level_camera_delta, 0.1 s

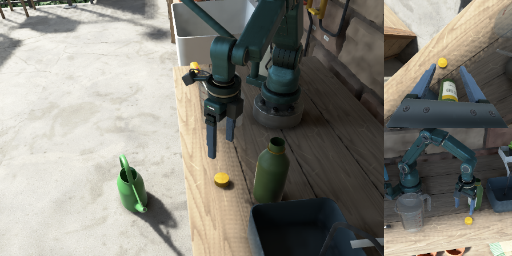R 53 470 518, 0 100 1, 62 -1 78, 61. Camera 572, -2 63 78, 100 3 0

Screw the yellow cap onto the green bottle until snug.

R502541477499475500500
